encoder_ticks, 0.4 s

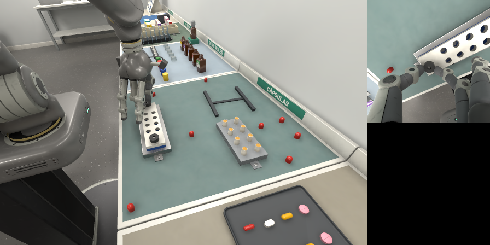R joints 80 17 103 140 -38 54 150, 360 90 60, 0 0 -100, -57 -82 0, 20, tips 0 -22 175, 30 103 173, 0 21 178, -30 95 176. Torso joints 665. Base. Camera 361 -472 407, 18 74 -65, 96 -29 -6
2961,2245,3220,3644,1621,2663,3757,20,0,-22,175,30,103,173,0,21,178,-30,95,176,665,0,0,2048

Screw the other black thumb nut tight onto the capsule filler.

2908,2353,3205,3640,1477,2731,3378,32,0,-29,175,30,115,166,0,27,178,-30,112,167,665,0,0,2047
